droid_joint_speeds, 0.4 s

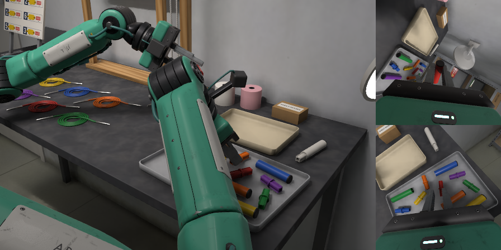R joints 43 57 -35 122 -138 99 67, 586 -371 59, 53 -22 -82, -43 -90 -4, 20. L joints 68 4 -54 80 -116 54 -83, 701 -192 174, 37 -81 -46, 37 -32 87, 18. Torso joints 470. Camera 52 -691 435, 70 56 -45, 62 -78 -1

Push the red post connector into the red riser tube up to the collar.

[0.00, -0.02, -0.04, -0.01, -0.07, 0.06, 0.06, 0.82, 0.00, 0.00, 0.00, 0.00, 0.00, 0.00, 0.00, 1.00, 0.000]
